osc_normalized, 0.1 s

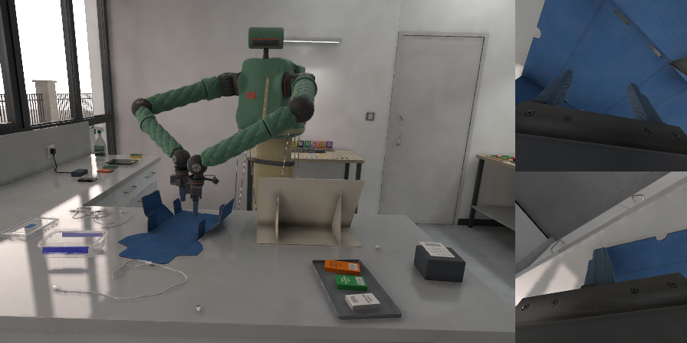R 663 -180 60, 0 1 -100, -13 99 1, 0. L 796 -14 74, -6 -10 -99, 84 54 -10, 86. Base. Camera 2007 823 590, -89 -39 -23, -41 91 2

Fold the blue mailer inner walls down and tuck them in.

[-0.002, -0.002, -0.010, -0.004, -0.004, 0.001, 1.00, -0.001, -0.005, -0.068, 0.034, -0.033, -0.168, -0.56, 0.000, 0.000, 0.000]
